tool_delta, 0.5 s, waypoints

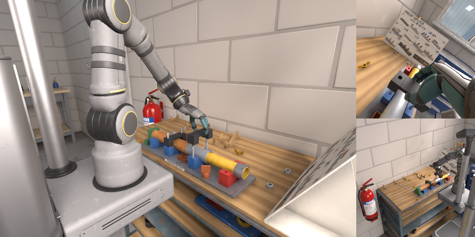R 76 249 665, 21 97 11, 65 -6 -75, 30, tips 12 17 104, 17 59 106, 3 60 105. Base. Camera 411, -1 28 96, 100 4 0

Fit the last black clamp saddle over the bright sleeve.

R498500503500500500485t502522494i500485496m500492498 B500500500
